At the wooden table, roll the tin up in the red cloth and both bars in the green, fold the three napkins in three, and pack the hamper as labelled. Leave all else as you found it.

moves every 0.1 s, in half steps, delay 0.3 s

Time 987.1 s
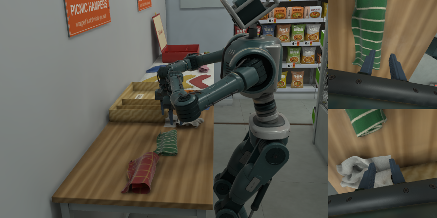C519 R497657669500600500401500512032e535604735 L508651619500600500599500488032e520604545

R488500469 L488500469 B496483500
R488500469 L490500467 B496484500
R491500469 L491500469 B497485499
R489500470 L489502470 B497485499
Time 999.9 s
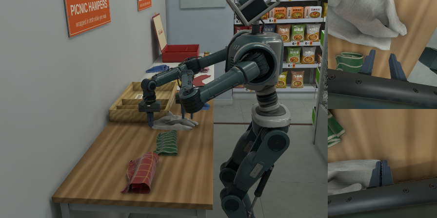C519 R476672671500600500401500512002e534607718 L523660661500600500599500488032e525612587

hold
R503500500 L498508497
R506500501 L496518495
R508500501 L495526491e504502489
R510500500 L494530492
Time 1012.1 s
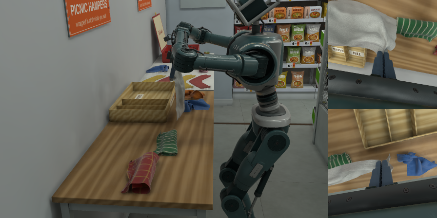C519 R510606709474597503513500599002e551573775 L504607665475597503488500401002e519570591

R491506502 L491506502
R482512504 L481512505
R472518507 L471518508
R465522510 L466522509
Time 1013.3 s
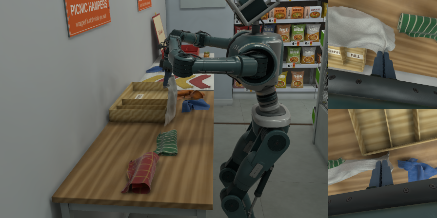C519 R503618711478598503512500599002e550580775 L498619668479598503488500401002e518577593

R538530496498500494500 L535530496498498494500
R536530497501500494500e507506509 L538530496499500493500
R535532496501500494500 L538530496499500493500e501510494
R536530494498500494500 L536530494499500493500e502512493
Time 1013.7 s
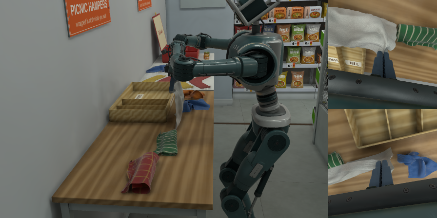C519 R511625710483598502512501599002e552583777 L505625667483598502488500401002e518581592

R538530496498500494500 L535528496
R536532497501500494500 L535532496499500496500
R535530496501500494500 L536530494499500496500
R535530496499500496500 L536530494499500493500
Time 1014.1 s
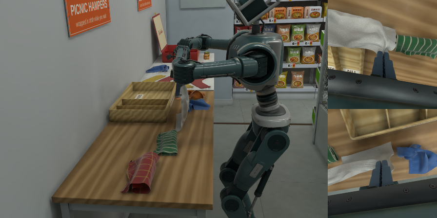C519 R518631710486599501512500599002e554585779 L513631666487599502488500401002e518584591

R535530496499502496500 L536530497
R536530497499502496500 L536530497
R535528496 L535530496500500497500
R538530496499500498500 L536530494
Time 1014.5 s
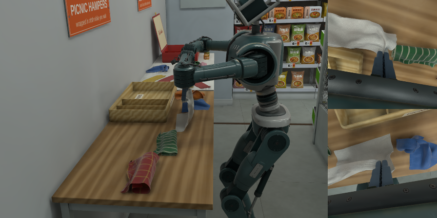C519 R525638709490599501512500599002e555588780 L520638665491600501488500401002e518588590

R536530494500500497500 L536528494500500497500
R535530496499500496500 L538528496
R535530496 L535530496499500496500
R536530497500500497500 L535530496
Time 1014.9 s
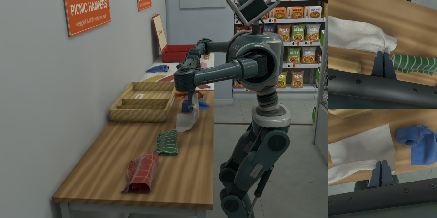C519 R533644708491600501513500599002e557592781 L528644664492600501488500401002e519592590

R536530497500500497500 L536530497
R536528494 L536528497499500498500
R532526495499500498500 L533526497
R528522496 L528522496500500497500
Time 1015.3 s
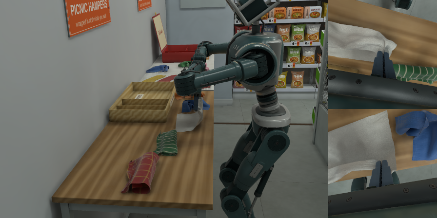C519 R540650707493600501512500599002e558596781 L535650663494600501488500401002e519596591

R520518499500500497500 L520518497
R514512499 L513512497
R507506499 L507506499
L503502500
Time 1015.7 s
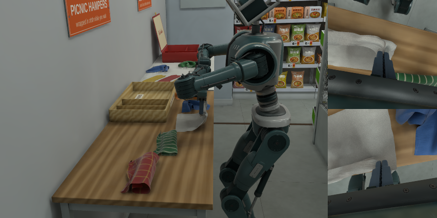C519 R546655706494600500512500599002e559599781 L541655663495600501488500401002e520600591

hold
hold
hold
hold
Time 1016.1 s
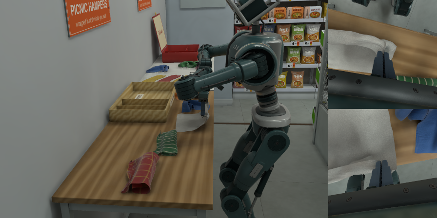C519 R547656706495600501512500599002e559600781 L542656663495600501488500401002e520600592

hold
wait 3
R494504499499500498500 L493502501499500498500
R487506500499500496500 L488506501499500496500
R480510503499500496500 L481510502501500494500
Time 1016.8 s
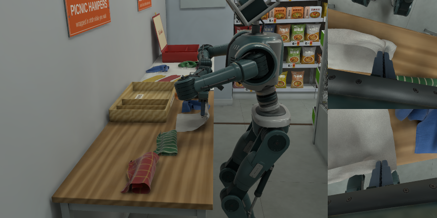C519 R547656706495600501512500599002e559600781 L542656663495600501488500401002e520600592

R477512503499500496500 L478512502501500494500
R475514504499500496500 L477514503499500496500
R474516503499500496500 L480518503499500496500
R474518503 L481520502
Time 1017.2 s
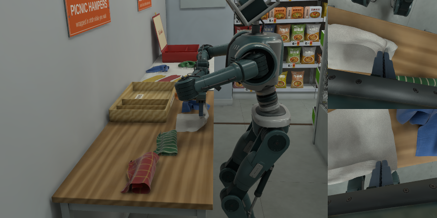C519 R543658707498600500512500599002e559600781 L538658663499600500488500401002e520601590

R477520503 L481518502
R478520502 L482518504
R478520502e495502494 L484522502
R478522502e495502494 L486524501
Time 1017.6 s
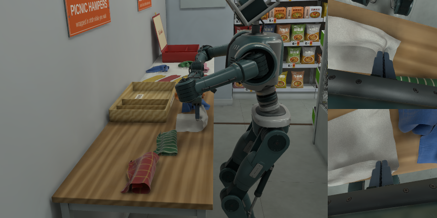C519 R538662707500600500512500599002e559601780 L534662663501600500488500401002e521602590

R481524502e496504495 L488524501
R486528501 L488526501
R487528503 L490528503
R491526502 L491526502
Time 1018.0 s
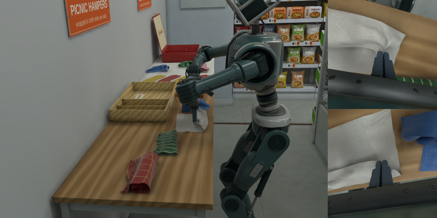C519 R534667708500600500512500599002e558602779 L531667664501600500488500401002e521604590

R496522501 L496524501
R497518500 L500518500
R498512501 L500512500
R500506500
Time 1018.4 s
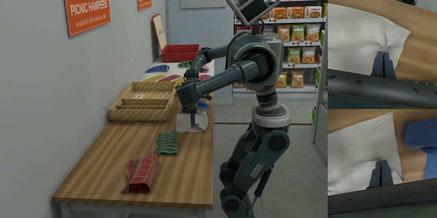C519 R532672708500600500512500599002e558604778 L529673664501600500488500401002e522606590

hold
hold
hold
R501500507500502500530 L501500494500500500530
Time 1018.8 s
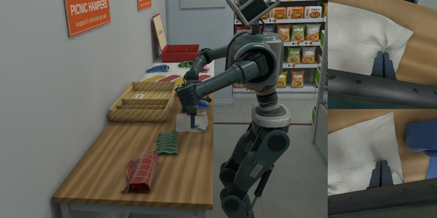C519 R532673708500600500512500599002e558605778 L529674664501600500488500401002e522607591

R501500514 L500500487
R501500517500500500500 L501500482
R501498514 L498500481
R500498510 L499500488
hold
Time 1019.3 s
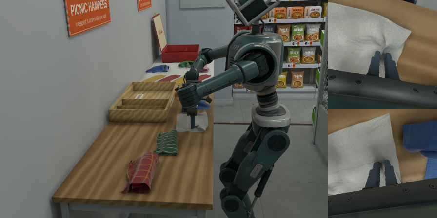C519 R532673710500600500513500599021e560605780 L529674662501600500488500401021e523607588

hold
hold
R497490502 L496488498
R492478503 L492476496
R481468505 L479468496
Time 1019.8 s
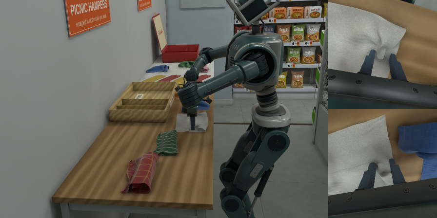C519 R532673712500600500512500599032e560604781 L529674660501600500488500401032e523607587

R470470504500498500500 L469470499500498500500
R458480505500496500500 L457480501
R452492507500496500500 L450492504500496500500
R448498508500496500500 L445498505500496500500e493484508
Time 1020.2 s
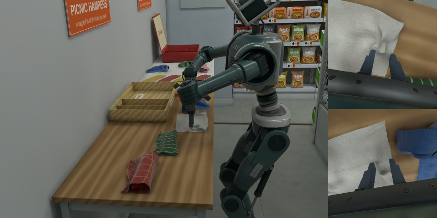C519 R528668712500600500512500599032e560601781 L525668660500600500489500401032e522603586

R447500507500496500500 L448500505500496500500e495488509
R451500506501496502500 L452500504500496500500
R460500504501496502500 L460502504500496500500
R470500504 L467502503
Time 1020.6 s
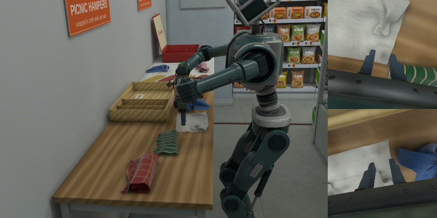C519 R518667714500600500509500600032e556600778 L515667661501600500491500400032e521601587

R480500503500498500500 L477500503501498502500
R488500501 L488498501
hold
L500500500
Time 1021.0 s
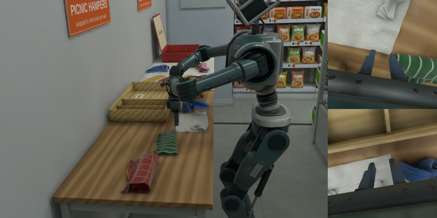C519 R511667715500600500507500600032e554600776 L508667661501600500494500400032e521601588

hold
R501500502500500500496 L500502500500500500496
R501506502 L500506500
R500512500 L499512498
R500520500500502500500 L499520498500502500500
R502524499 L497524500
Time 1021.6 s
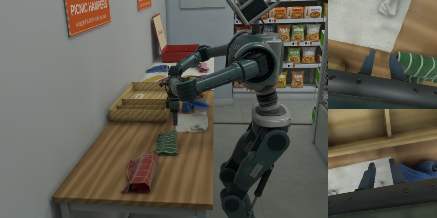C519 R511667715500600500507500600028e554600776 L507667661500600501494501400028e521601588

R502526499500502500500e498504497 L497524500500502500500
R500522500500502500500 L499522498
R500514500 L499516498500502500500
R502510499500502500500 L500510500
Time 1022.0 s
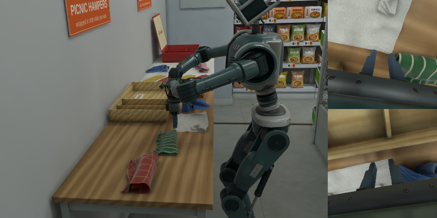C519 R511671715500600500508500600028e554602775 L507671661500600501493501400028e521603589

R500506500 L498506501
hold
L500500500
hold
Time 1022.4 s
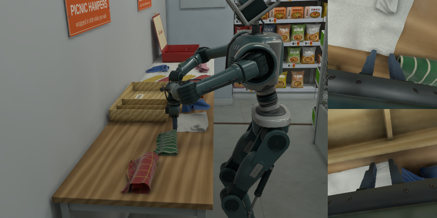C519 R511674715500600500509500600028e554603775 L507674661501600500492500400028e522604589

hold
R500502500 L500502500
R500506500 L500506500
R500508500 L500508500
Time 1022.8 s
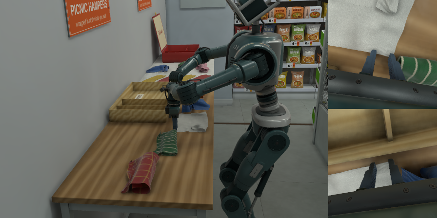C519 R511674715500600500509500600028e554603775 L507674661501600500492500400028e522604589

R500508500 L500508500
R500508500 L500508500
R500508500
R501508494 L501508504
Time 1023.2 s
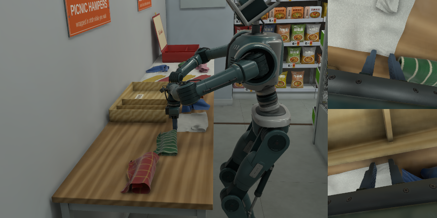C519 R511675715500600500509500600028e554603775 L507675661500600500492500400028e522605589

R500508490 L502508509
R500508487 L501508512
R500508490 L501506512
R499508493 L502506509
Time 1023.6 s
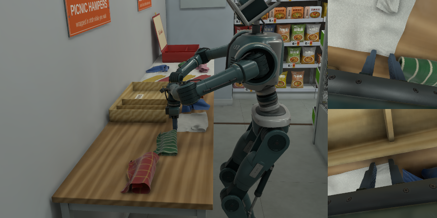C519 R511675714500600501509499600028e553604774 L507675662500600500492500400028e521605590

hold
hold
R502508499
R502508499500500500490 L500506500500500500490
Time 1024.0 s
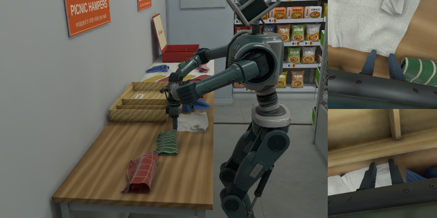C519 R510675712500600501509499600028e552604773 L507675663500600500492500400028e521605591

R502508499500500500490 L500508500500500500490
R502508499499500498490 L500508500500502500490
R501506502499500498491 L500506500499500498491
R501506502500500500491 L500506500499500498491
R502508499500500500495 L500508500500500500495
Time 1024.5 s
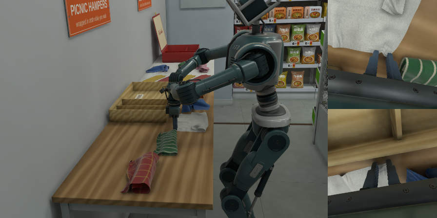C519 R510675712500600501509499600018e552604773 L507675663500600500491500400018e521605592

L502508499500500500495
R501508502 L500506497
L500508497
R501506502
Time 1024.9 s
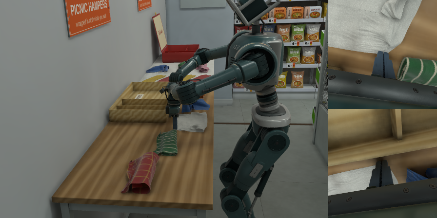C519 R511675712500600501509500600002e552604773 L507675664500600500491500400000e521605592

hold
hold
R501508502
hold
hold
hold
hold
hold
L500506497
hold
R501506502 L500508497
hold
hold
R501508502
hold
hold
hold
hold
hold
hold
hold
hold
hold
R501506502
hold
R501508502
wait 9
R501506502
hold
R501508502
hold
hold
hold
hold
hold
hold
hold
hold
L502502499
L502496499
L503488500
L501484502
L500490500
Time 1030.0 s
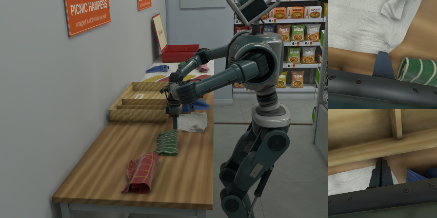C519 R510675712500600500509500600002e553604773 L507675664501600500491500400000e521605592

hold
hold
hold
L505494503500500500534
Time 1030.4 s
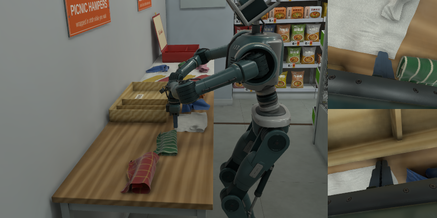C519 R511675712500600500509500600002e553604773 L507673664501600500492500400000e521604591

L511490504
L508492504
hold
L500500500
hold
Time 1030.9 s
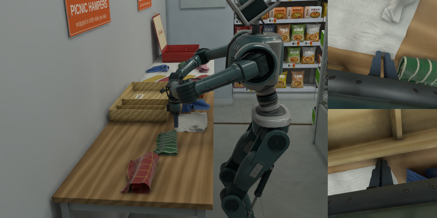C519 R511675712500600500509500600002e553604773 L509671664500600500491500400017e521604592

hold
hold
R500504500 L497504500
R502500499 L496506498
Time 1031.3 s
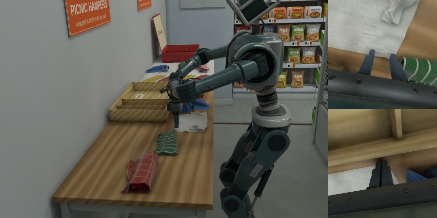C519 R511675712500600500509500600002e553604773 L509671664500600500492500400034e521603592

R500494497 L496510495
R499488493 L495510494
R499490488 L494510492
R499494488 L495510494
R498498491 L496508495
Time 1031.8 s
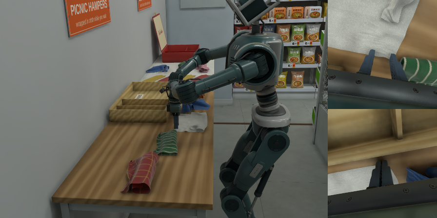C519 R511674712500600501509499600002e552604773 L508673663501600500491500400034e521604591

R499500493 L498506497
hold
hold
hold
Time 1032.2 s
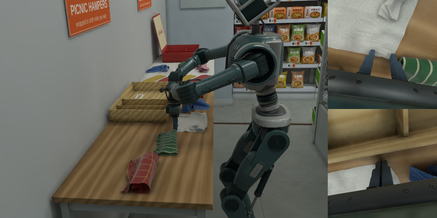C519 R510673709500600500509500600002e551604772 L507674662500600500492500400034e521605590

L500502500
L500504500
L500506500
L500508500
L500508500
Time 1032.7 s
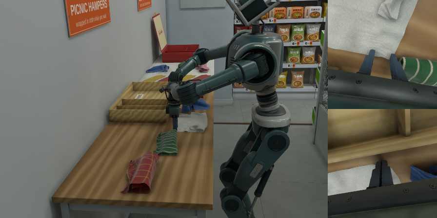C519 R510673709500600501509499600002e551604771 L507675662500600500492500400034e521605590

L500510500
hold
hold
L500508500500500500490
L500508500500500500490
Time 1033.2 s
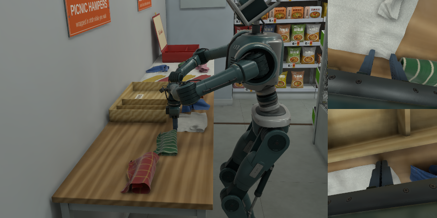C519 R511673709500600501509499600002e551604771 L507675662500600500492500400034e521605590

L500506500500500500490
L502506499500500500490
L502506499500500500490
L502506499500500500492
L502508499499500498493
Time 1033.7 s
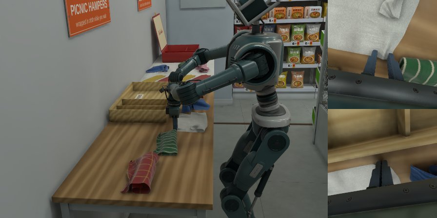C519 R510674709500600501509500600002e551604771 L507675662500600500491500400015e521605590

hold
L500506500500500500495
hold
hold
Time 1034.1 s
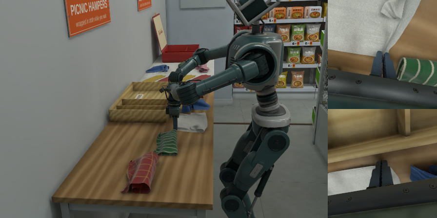C519 R510673709500600500509500600002e551604771 L507675662500600500491500400004e521605591

L502508499
hold
L502506499
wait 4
R501494502 L501496502
R502486503 L504484502499500498500
R504482505 L504474505
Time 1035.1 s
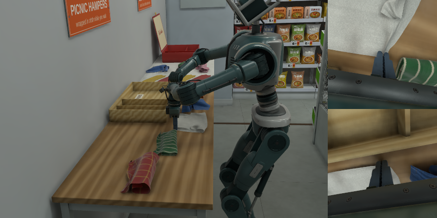C519 R510673709500600501509500600002e551604771 L507675662500600500491500400002e522605590

R505484506499500498500 L504472505
L502482503
hold
hold
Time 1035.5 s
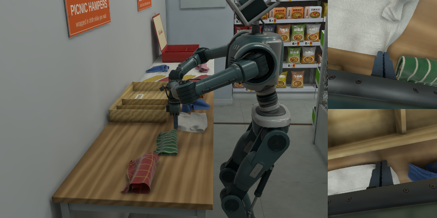C519 R511670710500600500509500600002e552603773 L508671663501600500491500400002e521603591

hold
R500500500
R499500498
R498500497 L496500498 B499499500
R496500495 L495500497 B498498500
R495498494 L495500494 B497496500
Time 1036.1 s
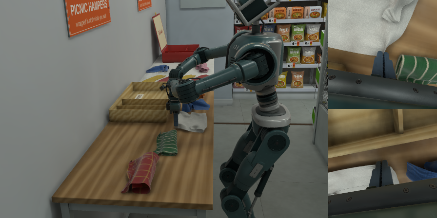C519 R511670710501600500509500600002e552602773 L508670663501600500491500400002e521603591

R491498492 L493500491 B497495500
R489500489 L489500489 B496494500
R487502487 L487500487 B495493500
R488500484 L488500484 B494492500
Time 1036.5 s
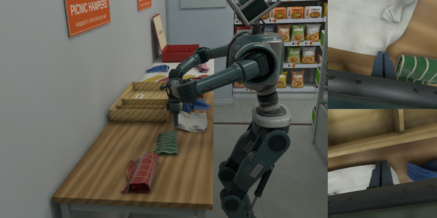C519 R511670710501600500509500600002e552603773 L508670663501600500491500400002e522603591

R486500483 L485500484 B494490500
R484500482 L482500481 B493489500
R482500481 L481500479 B492489500
R481500479 L481500479 B492489500
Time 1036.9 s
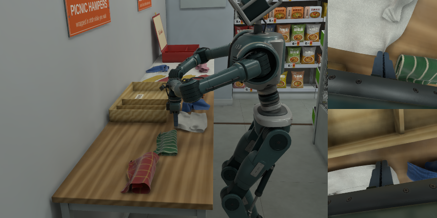C519 R511670710501600500509500600002e552603773 L508670663501600500491500400002e525602592

R480500478 L480500478 B491488500
R477500477 L479502476 B491487500
R479500476 L479500476 B490486500
R479500473 L479500476 B491486500
